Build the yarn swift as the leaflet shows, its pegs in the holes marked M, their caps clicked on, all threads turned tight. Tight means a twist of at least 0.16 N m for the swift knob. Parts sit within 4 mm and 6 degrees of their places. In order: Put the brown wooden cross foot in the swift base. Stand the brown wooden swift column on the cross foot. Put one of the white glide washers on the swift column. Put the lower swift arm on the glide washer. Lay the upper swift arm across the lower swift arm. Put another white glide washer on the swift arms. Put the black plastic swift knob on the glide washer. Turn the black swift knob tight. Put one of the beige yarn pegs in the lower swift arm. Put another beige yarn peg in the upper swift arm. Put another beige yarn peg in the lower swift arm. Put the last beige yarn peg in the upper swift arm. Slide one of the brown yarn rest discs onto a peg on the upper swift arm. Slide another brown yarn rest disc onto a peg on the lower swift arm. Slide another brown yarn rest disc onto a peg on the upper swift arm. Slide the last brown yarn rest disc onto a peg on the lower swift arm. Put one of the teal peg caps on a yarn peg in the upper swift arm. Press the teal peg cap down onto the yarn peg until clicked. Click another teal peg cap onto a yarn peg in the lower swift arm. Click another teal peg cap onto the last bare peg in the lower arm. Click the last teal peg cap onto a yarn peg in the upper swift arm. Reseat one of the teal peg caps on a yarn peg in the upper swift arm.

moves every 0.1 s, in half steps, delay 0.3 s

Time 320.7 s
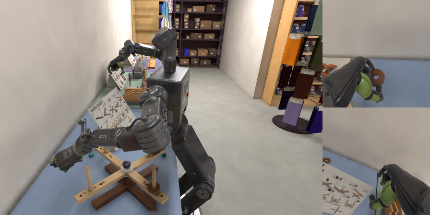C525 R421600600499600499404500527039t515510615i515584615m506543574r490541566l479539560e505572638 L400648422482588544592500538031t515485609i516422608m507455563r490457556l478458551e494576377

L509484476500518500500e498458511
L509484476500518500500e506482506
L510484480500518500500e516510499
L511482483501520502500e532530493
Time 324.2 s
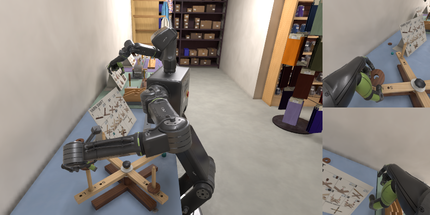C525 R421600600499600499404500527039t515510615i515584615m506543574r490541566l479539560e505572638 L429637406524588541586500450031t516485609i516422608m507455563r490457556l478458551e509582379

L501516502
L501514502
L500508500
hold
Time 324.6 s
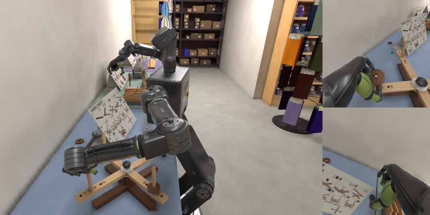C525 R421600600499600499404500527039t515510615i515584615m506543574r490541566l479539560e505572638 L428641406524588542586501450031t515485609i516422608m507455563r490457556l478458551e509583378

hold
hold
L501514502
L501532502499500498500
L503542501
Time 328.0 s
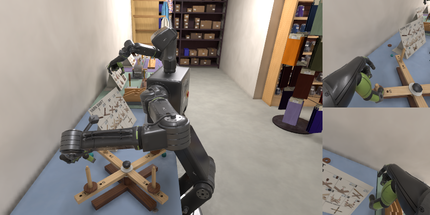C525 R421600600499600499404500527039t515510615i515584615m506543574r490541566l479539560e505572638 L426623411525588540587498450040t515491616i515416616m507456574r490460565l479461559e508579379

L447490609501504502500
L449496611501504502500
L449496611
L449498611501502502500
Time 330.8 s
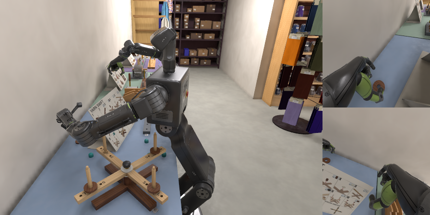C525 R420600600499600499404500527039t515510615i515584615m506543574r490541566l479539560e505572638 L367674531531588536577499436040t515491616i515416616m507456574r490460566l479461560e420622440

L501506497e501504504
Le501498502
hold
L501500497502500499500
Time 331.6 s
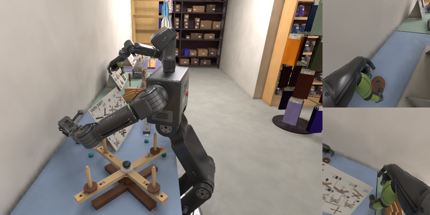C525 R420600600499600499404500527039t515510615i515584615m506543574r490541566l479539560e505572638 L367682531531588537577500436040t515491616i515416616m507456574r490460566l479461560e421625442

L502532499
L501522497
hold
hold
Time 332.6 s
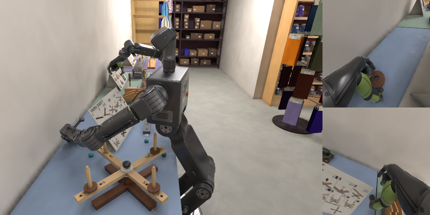C525 R421600600499600499404500527039t515510615i515584615m506543574r490541566l479539560e505572638 L368692531530588537577501436040t515491616i515416616m507456574r490460566l479461560e423630446

L505512496
hold
L504510499
Lt497501501
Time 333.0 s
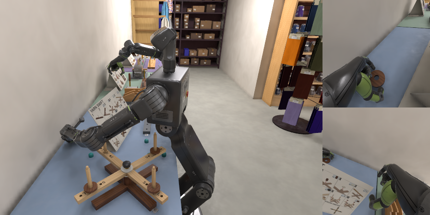C525 R421600600499600499404500527039t515510615i515584615m506543574r490541566l479539560e505572638 L368693530530588538577501436039t516490615i515416616m507456574r490460566l479461560e424631446

hold
L506510498500500500500i500499501
hold
Lt496500501
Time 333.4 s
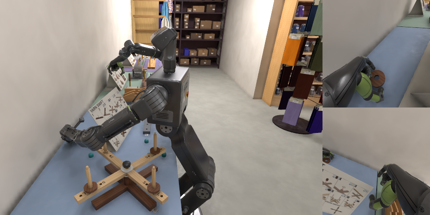C525 R421600600499600499404500527039t515510615i515584615m506543574r490541566l479539560e505572638 L367693530530588538577500436040t516491615i515416616m507456574r490460566l479461560e424631446

hold
Lt497497496i500504493
L505510496t499494493
Lt500494493i501504493
Lt500495495i501504497
Lt499501501i500501500
L503498497t499499502i500503500m500500499r500500499l500500499
L503502497t499496502i500505500m500500497r500500497l501500497
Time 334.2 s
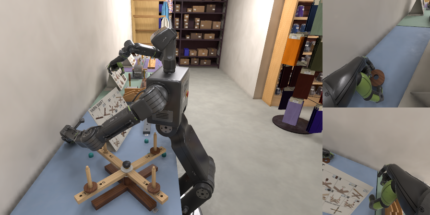C525 R420601601499600499404500527039t515510615i515584615m506543574r490541566l479539560e505572638 L368695530531588537577500436032t516486609i516420609m507456574r490460566l479461560e424632446

L503508497t500496501
L504510499t500495500i501505499m500500497r500500497l501499497
Lm500500497r500500497l501499497
Li501504498m500500497
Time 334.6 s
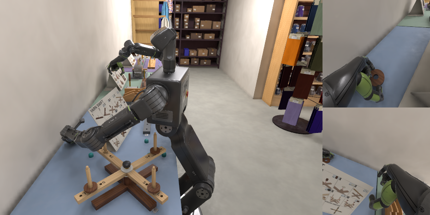C525 R421600600499600499404500527039t515510615i515584615m506543574r490541566l479539560e505572638 L368694530530588538577501436032t516486609i516422609m507456572r490460564l479461558e424632446

Lt498495500m500500497r500500497l500500498
Lm500500497r500499497l500500498
hold
Lm500500497r500499498l500499498
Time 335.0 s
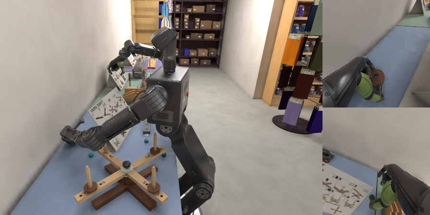C525 R421600600499600499404500527039t515510615i515584615m506543574r490541566l479539560e505572638 L368695530531588537577500436031t517485609i516422609m507456568r490460561l479460555e424632447

L502494499
L502472499
L503444497m500499498r500499499l500499499
L503412497
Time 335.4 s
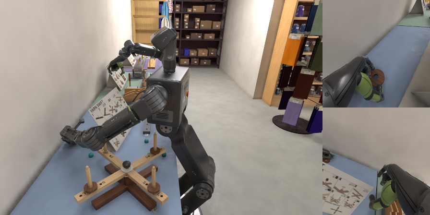C525 R421600600499600499404500527039t515510615i515584615m506543574r490541566l479539560e505572638 L368694530531588537577500436031t516485609i516422608m507456564r490459557l479459552e424632447

L505390496
L503378497t501495499r499499499e477444470
L503376497
L501376497
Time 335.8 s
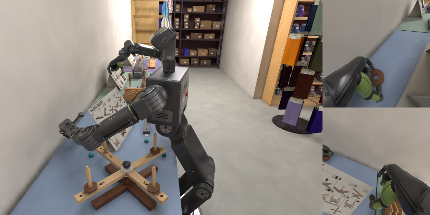C525 R420600600499600499404500527039t515510615i515584615m506543574r490541566l479539560e505572638 L368678530530588537577501436032t515485609i516422608m507455562r490458557l478459551e421625440

L502376499
L502378499
L505378496e484442497
L512380485e488440489
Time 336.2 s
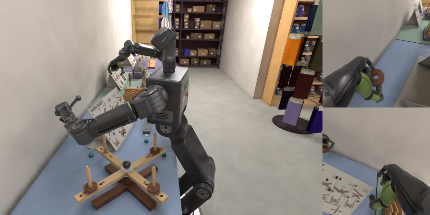C525 R420600600499600499404500527039t515510615i515584615m506543574r490541566l479539560e505572638 L368651530530588538577501436032t515485609i516422608m507455562r490458556l478458551e417613435

L522384471500504500500
L539408448500514500500
L555434426499522498500
L567462411499528498500
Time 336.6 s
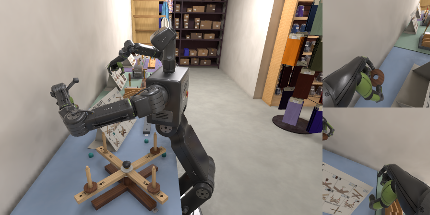C525 R420600600499600499404500527039t515510615i515584615m506543574r490541566l479539560e505572638 L370626528530588537577501436032t515485609i516422608m507455562r490458556l478458551e415601431

L573484405500530500500
L574498403500528500500
L574500403499528498500e552500423
L574500403501528497500e557494425
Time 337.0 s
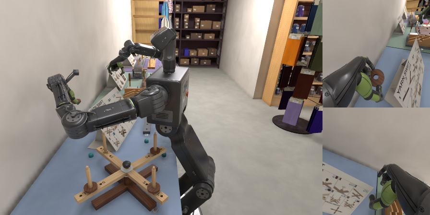C525 R421600600499600499404500527039t515510615i515584615m506543574r490541566l479539560e505572638 L384616510536588531564501423032t515485609i516422608m507455562r490458556l478458551e421599417

L575500404501528497500
L577502404499528498500
L575502404499528498500
L573508405499530498500t502495499i500504500
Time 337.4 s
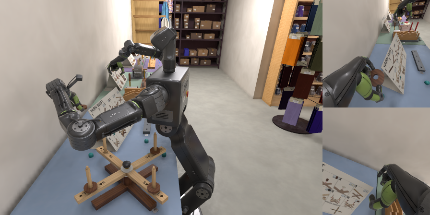C525 R420600600499600499404500527039t515510615i515584615m506543574r490541566l479539560e505572638 L400616489542588524548501412032t515485609i516422608m507455562r490458556l478458551e434598400

L568520413501528497500
L546546442501518497500
L524568473
L509566490
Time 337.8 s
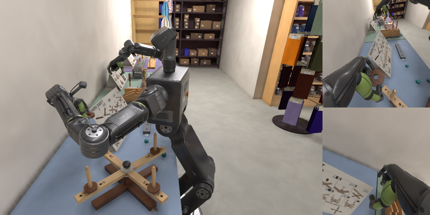C525 R421600600499600499404500527039t515510615i515584615m506543574r490541566l479539560e505572638 L415618469546588515529501404032t517485609i516422609m507455562r490458556l478458551e450595387

L501548497
L500524500
L503508501
L504500501
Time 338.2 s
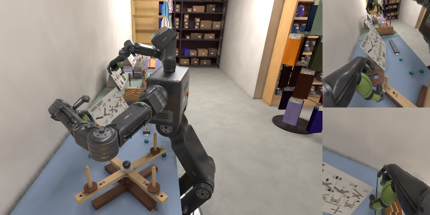C525 R420600600500600499404500527039t515510615i515584615m506543574r490541566l479539560e505572638 L418631465547587513526501403031t517485609i516422609m507455562r490458556l478458551e454595385

hold
hold
hold
L502498499t499496499
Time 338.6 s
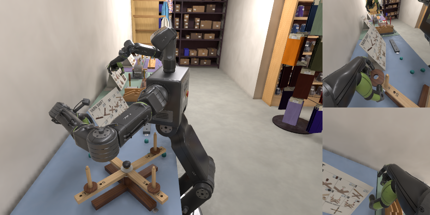C525 R420600600499600499404500527039t515510615i515584615m506543574r490541566l479539560e505572638 L418633465547587513526501403031t517485609i516422609m507455562r490458556l478458551e454595385

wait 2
L518500504
L536500511503500501500
L543502515
L542504513
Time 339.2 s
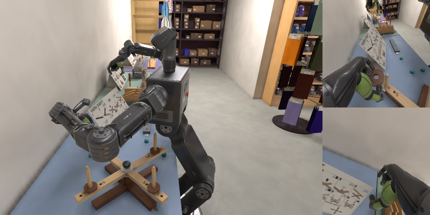C525 R420600600499600499404500527039t515510615i515584615m506543574r490541566l479539560e505572638 L418633465547587513526501403032t516485609i516422609m507455562r490458556l478458551e455595384

L531510510501500502500
L517518507
L508520504502500499500
L502518499
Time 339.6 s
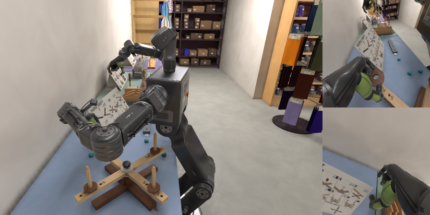C525 R421600600499600499404500527039t515510615i515584615m506543574r490541566l479539560e505572638 L427634468546587514526502403032t516485609i516422609m507455562r490458556l478458551e459592382

L502516499
L504516499
L502516499
L502516499
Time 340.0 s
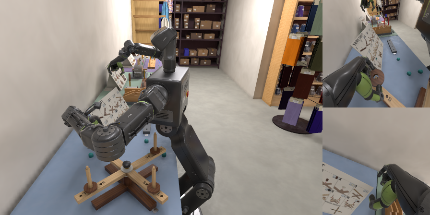C525 R420600600500600499404500527039t515510615i515584615m506543574r490541566l479539560e505572638 L428638469547587515526502403032t516485609i516422609m507455562r490458556l478458551e459593382

L503510501
hold
hold
hold
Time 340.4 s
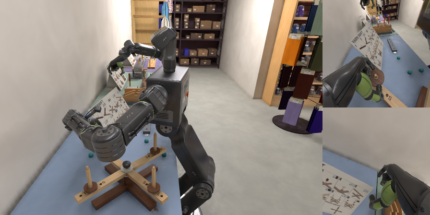C525 R420600600499600499404500527039t515510615i515584615m506543574r490541566l479539560e505572638 L428642468547587515526502403032t516485609i516422609m507455562r490458556l478458551e459593382

L502514499
L502530499
L503542501498500501500
L502546499
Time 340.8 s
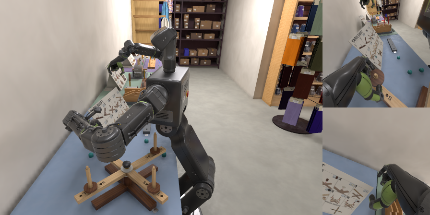C525 R420600600499600499404500527039t515510615i515584615m506543574r490541566l479539560e505572638 L428643469546587515526502403032t516485609i516422609m507455562r490458556l478458551e459594382

L502548499
L503548501
L505546502
L505544502
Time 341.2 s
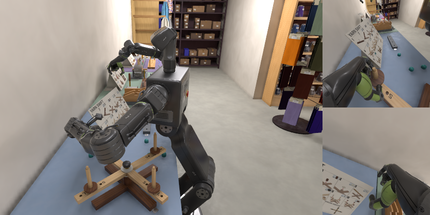C525 R420600600499600499404500527039t515510615i515584615m506543574r490541566l479539560e505572638 L428653468546588514526501403032t516485609i516422609m507455562r490458556l478458551e458597383

L505536502
L503524503
L503512501
hold
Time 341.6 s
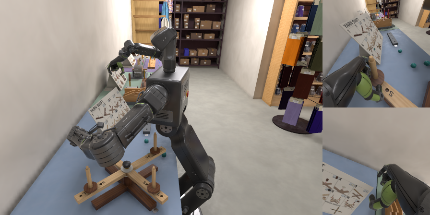C525 R420600600499600499404500527039t515510615i515584615m506543574r490541566l479539560e505572638 L429663469546587514526501403032t516485609i516422609m507455562r490458556l478458551e456600384

hold
hold
L502496499t500498500i500502500
Lt501500500i500501500
Lt500502502i500498503
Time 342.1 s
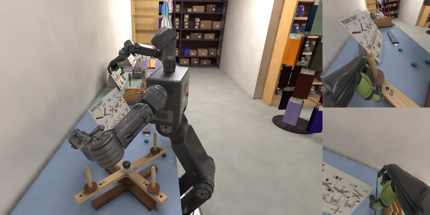C525 R420600600499600499404500527039t515510615i515584615m506543574r490541566l479539560e505572638 L429665469546588514526501403032t516485609i516422609m507455562r490458556l478458551e456601385

Lt499503505i499496506
hold
Lm500501502r500501502l500501501
L502494499t500502502i500499501m500501506r500501504
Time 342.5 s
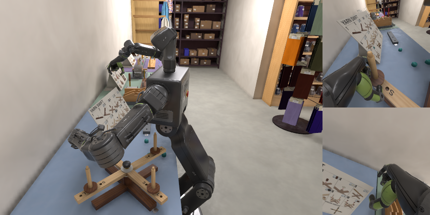C525 R420600600499600499404500527039t515510615i515584615m506543574r490541566l479539560e505572638 L429665469546588514526501403035t516487611i515419612m507455562r490458556l478458551e456601385

L502472499m500500507l501502505
L502448499m500500506r500501506l501501503
L502426499m500500506l501502504
L503414501r500501505l501501503
